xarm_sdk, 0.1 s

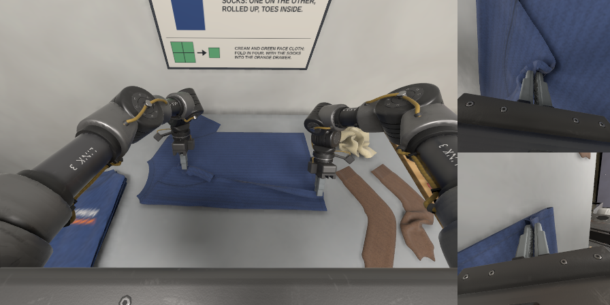R 420 -333 846, -64 0 -77, -77 1 64, 5. L 533 178 848, -47 0 -88, 88 0 -47, 4. Base. Head 0 54. Camera 123 0 1512, 58 0 -81, 0 -100 0
right.set_servo_cartesian([420.3, -332.9, 846.1, 140.1, -0.1, -90.5])
right.set_gripper_position(38)
left.set_servo_cartesian([533.2, 178.4, 847.8, -151.9, 0.2, 89.8])
left.set_gripper_position(34)
base.move(0.0, 0.0, 0.0)
head.move(0.1, 54.4)

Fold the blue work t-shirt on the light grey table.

right.set_servo_cartesian([419.5, -332.9, 847.0, 140.9, -0.1, -90.5])
right.set_gripper_position(52)
left.set_servo_cartesian([529.9, 179.0, 850.7, -152.4, -0.1, 89.8])
left.set_gripper_position(48)
